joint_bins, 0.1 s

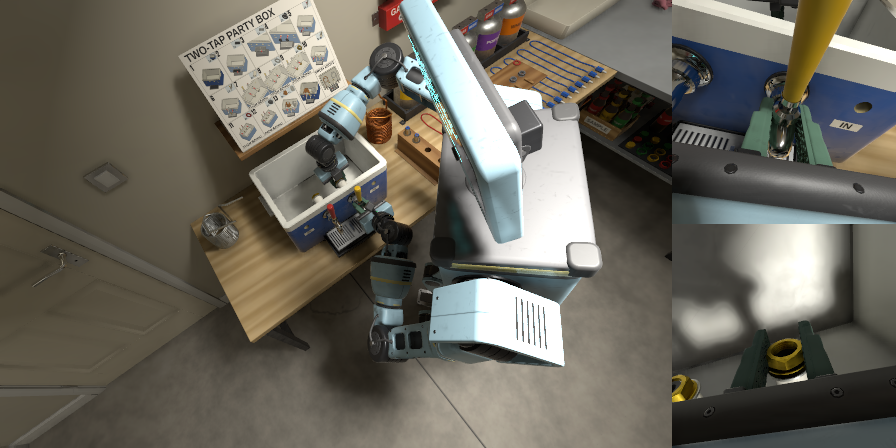R joints 113 37 -120 97 98 -75 -80, 459 -237 146, -12 -12 -99, -68 -71 17, 30. L joints 44 11 -78 117 -16 -62 -129, 363 -144 164, 69 -63 -36, -67 -74 0, 23. Torso joints 497. Base. Camera 175 386 1079, 24 -42 -87, -96 -22 -16

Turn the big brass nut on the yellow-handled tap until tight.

123 113 124 108 137 109 121 1 127 128 128 127 128 129 129 0 129 128 128 128
